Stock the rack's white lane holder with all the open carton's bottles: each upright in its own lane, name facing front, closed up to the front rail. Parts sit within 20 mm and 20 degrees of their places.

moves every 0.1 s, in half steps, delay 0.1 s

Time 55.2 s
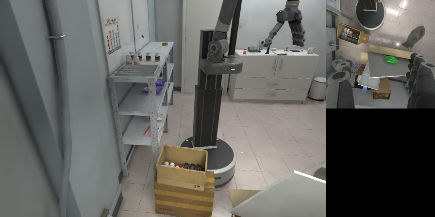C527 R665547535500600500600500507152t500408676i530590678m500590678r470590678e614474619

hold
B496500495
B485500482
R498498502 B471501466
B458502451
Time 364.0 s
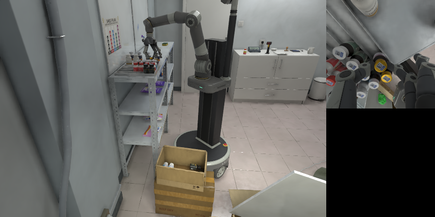C527 R469598693500600497574503568029t500472676i530597676m500525678r470595676e554521648

R501504492510500499500
R500502498
hold
hold
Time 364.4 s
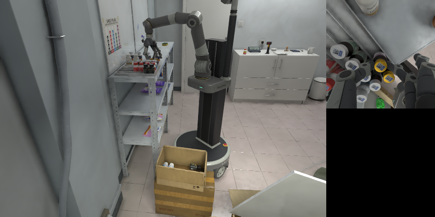C527 R469600692500600503574498568029t500472676i530597676m500525678r470595676e556522643

hold
Rt500506498i500499500m500491497
Rt500502499m500497499
Rt500499500i500501500m500501500
Rt500498500i500501500m500502500
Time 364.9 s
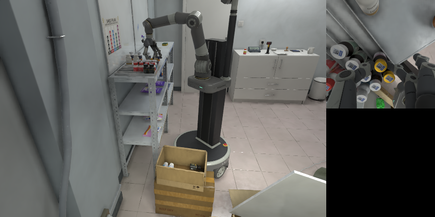C527 R469600692500600503574498568030t500472676i530596676m500526678r470595676e555522643

Rt500497500m500503500
Rt500496500m500503500
hold
Ri500508496m500502500r500509496
R500496500i500515491r500519490
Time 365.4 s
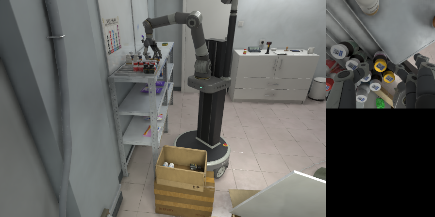C527 R469600692500600503574498568038t500468676i530597676m500529678r470595676e555522643

R500472500i500515490r500520489
R502446496t500501500i500513491r500517488
R508438475498494500500i500514489r500512491
R514446449496488500500i500512491m500499500r500510492
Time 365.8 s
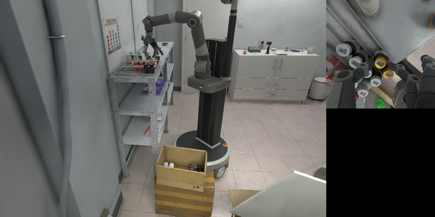C527 R469593691500600503574498568040t500467676i530613666m500530678r470615665e557521645

R517468435496484500500t500504499i500506495m500494499r500504497e537494493
R520490429496484500500t500501500i500503497m500499500r500502498e525506458
R520500425496482500500t500504499i500499500m500495499e519514437
R521500415494480500500t500501500i500502499m500498500e518520427
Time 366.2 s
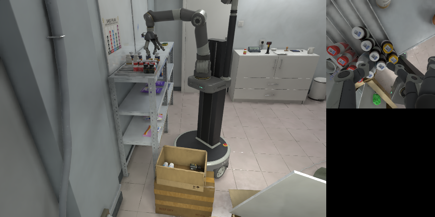C527 R472586679499600500566500575034t500470676i530623658m500527678r470623659e565520642

R521500393492476501500t500504499i500498502m500494498r500500499e529518436
R522502375492470501500t500500501i500501499m500500501r500503497
R524502370492468503500t500503499i500498501m500496499r500502498
R528500372492470503500t500499501i500502498m500502501r500505495
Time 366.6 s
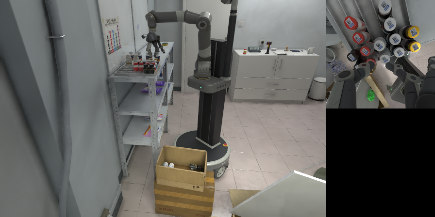C527 R477586656498600496551505586028t500472675i530623659m500524677r470620661e572524628

R534500372492470503500t500503499i500500501m500496499r500504497e554508478
R542504373492468503500t500501501i500502499m500500501r500505496e558508483
R552504378492468503500t500501500m500498500e562512481
R558510380492470505500t500504499i500496503m500494498r500499500e566518481
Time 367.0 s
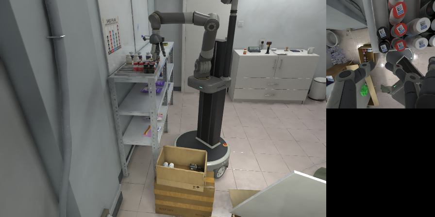C527 R485586627496599490529511595026t500473675i530624657m500522677r470622659e585526622

R559522384492470505500t500501500i500500499m500501500r500501499
R559538390492468505500t500502500i500499500m500497500r500501499
R554556396494468506500i500503497m500501502r500505496
R550572402493470507500t500504501m500498501
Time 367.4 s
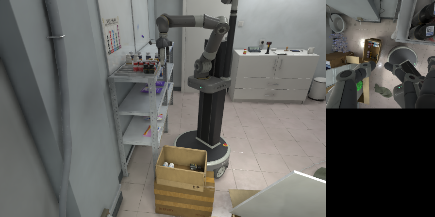C527 R497591602494599484505517599023t500475675i530623658m500521677r470621661e600531616

R545582409495470508500i500502499e546528480
R541594417498470506500t500501500m500499500
R532602424502470506500t500503499i500498502m500494498r500499500
R526610430506470506500t500502500i500499501m500499500r500500499
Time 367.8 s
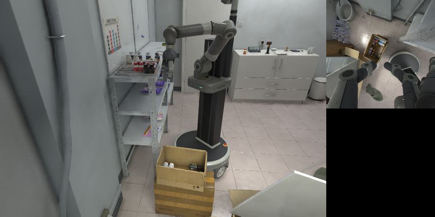C527 R507606583494598480484519597018t500477676i530625656m500519678r470624657e609538611

R523616438510470505500t500503499i500499501m500496499r500499500
R518596455508476503500t500506498i500495504m500494498r500496503e498524472
R508548479t500501500i500500499m500502500r500501500e490490505
R500510496500498502500t500499501m500504501r500501500e483464531
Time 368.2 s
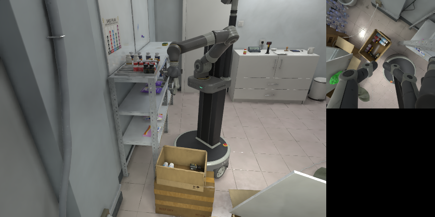C527 R513632568495599485460512591011t500480675i530623658m500515677r470622658e610545603

Ri500504497m500505502r500503498e479458540
Ri500502499e477460540
R500500500e477462540
Re475464540
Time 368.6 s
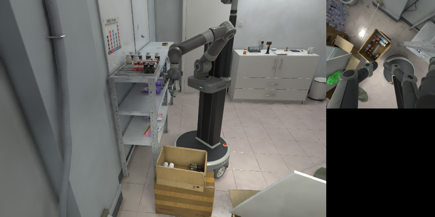C527 R513634567495599485459512590015t500480676i530625656m500518678r470625657e606537610

Re473468540
Re471470538
Re471472538
Re469474536
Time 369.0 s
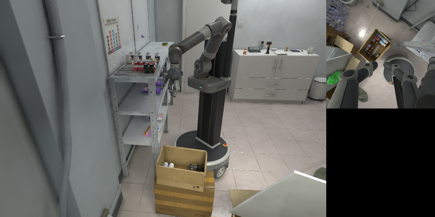C527 R513634567495599485459512590015t500480676i530625657m500519678r470625657e600530619

Re469476536
Re469480534
Re469482534
Re471484532
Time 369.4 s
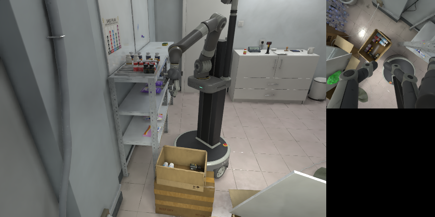C527 R513634567495599485459512590015t500480676i530625657m500519678r470625657e593525626

Re472486530
Re472486528
Re474488526
Re476490524
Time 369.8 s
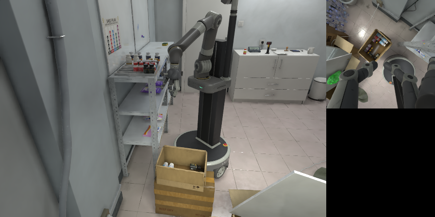C527 R513634567494599485459512590015t500480676i530625657m500519678r470625657e586522633

Re476492522
Re478494520
Re480494519
Re483494517
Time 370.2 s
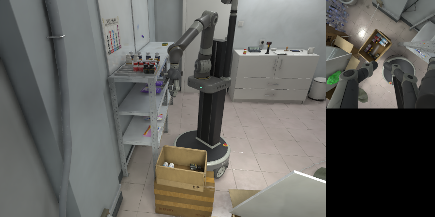C527 R513634567494599485459512590015t500480676i530625657m500519678r470625657e581520638

Re483496515
hold
Re485498513
R507526485502492500500m500499500
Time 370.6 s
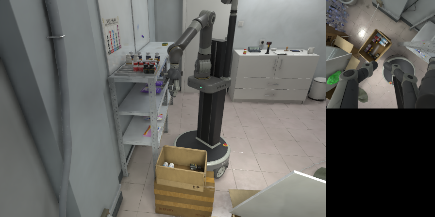C527 R513634567494599485459511590015t500480676i530625657m500519678r470625657e578519640

R513574463506480502500
R521610441508472503500
R523620438506472502500
R524618446500472504500
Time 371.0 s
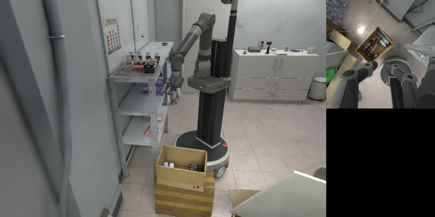C527 R516647560495599488447507585015t500480676i530625657m500518678r470625657e576524627

R526618448493472507500
R528618446487472509500
R530618446483472511500
R530618448481472511500
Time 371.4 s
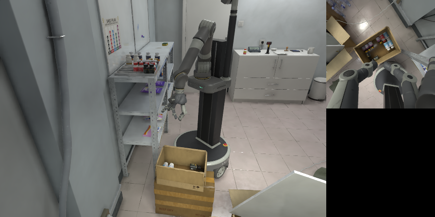C527 R522674547494599485430506571014t500480676i530625657m500518678r470625657e572535609

R530618448481474511500
R528618446481474513500
R528616446481474515500
R530614446481476515500
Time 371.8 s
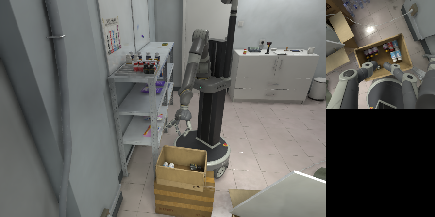C527 R528700535491596472416508554014t500480676i530625657m500518678r470625657e559548597

R530616446481476515500e403612464
R528616448481476515500e423622462
R526616454483478513500
R519612465487484511500
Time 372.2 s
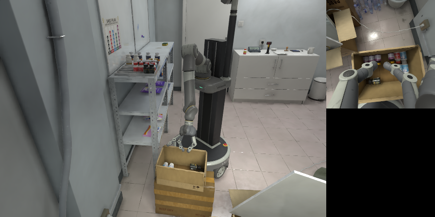C527 R534726524487590459407503537014t500480676i530625657m500518678r470625657e541571588

R510604481491492507500
R505598492
R502594500
R500592500498498500500
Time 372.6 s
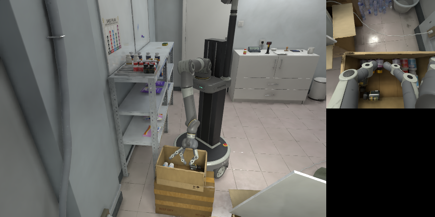C527 R537749518486587453405500530014t500480676i530625657m500518678r470625657e536596582

R500590500
R498584500
R496570494
R496546494
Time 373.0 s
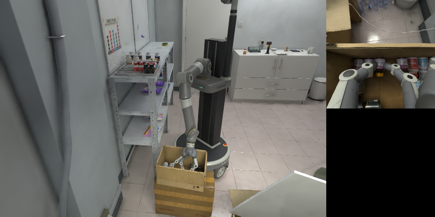C527 R537768518486587452404501529014t500480676i530625657m500518678r470625657e534615581

R498520498
hold
R500498500
hold
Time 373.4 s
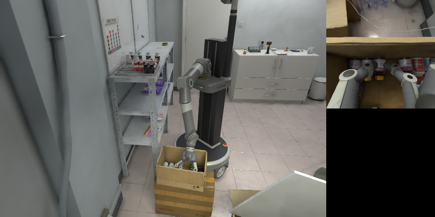C527 R537775517486587452404501529014t500480676i530625657m500518678r470625657e535622581

hold
R500520500
R500540500
R502544502
R502534502
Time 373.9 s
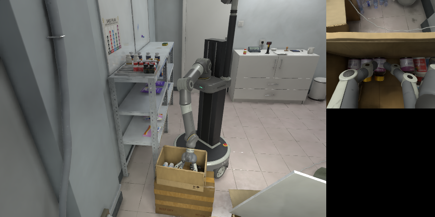C527 R537779517486587452404501529014t500480676i530625657m500518678r470625657e535626582

R502526502
R500518500
R500510500
hold
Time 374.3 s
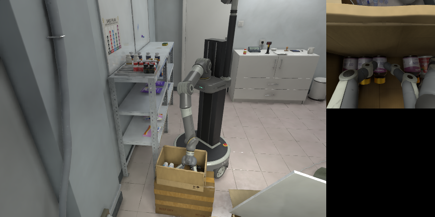C527 R537785517486587452404501529015t500480676i530625657m500518678r470625657e536632582

R503502510506500498500t500501500
R507502519512500497500
R508502525516500495500
R508502525516500495500
